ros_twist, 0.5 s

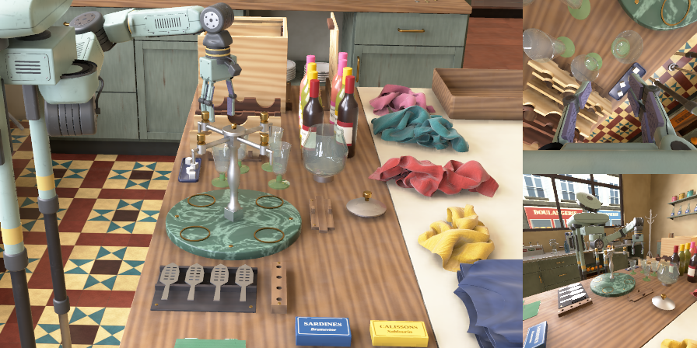R 551 242 176, 2 -4 -100, -77 -63 1, 61. Base. Camera 671 -1638 858, 0 91 -42, 100 1 2

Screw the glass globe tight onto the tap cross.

twist: {linear: {x: 0.227, y: -0.029, z: 0.012}, angular: {x: -0.04, y: -0.05, z: 0.87}}
gripper: {position: 0.110}
cmd_vel: {linear: {x: 0.000, y: 0.000}, angular: {z: 0.000}}
